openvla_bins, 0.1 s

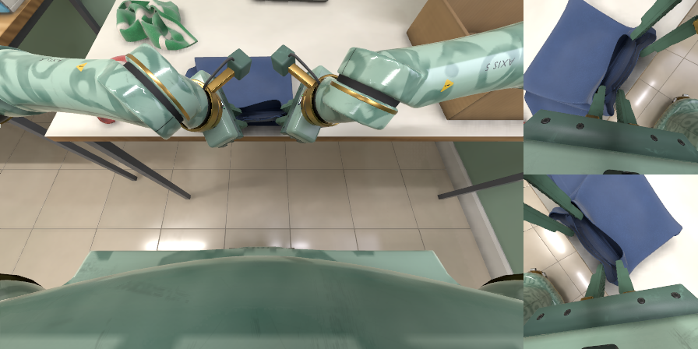R 50 -131 387, -32 -18 93, 38 -92 -5, 20. L -52 -122 385, 31 -18 94, 41 91 4, 20. Base. Head 0 69. Camera 361, 0 -36 -93

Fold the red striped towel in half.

129 132 125 124 128 127 52 127 132 125 124 128 129 51 128 128 128 128 128
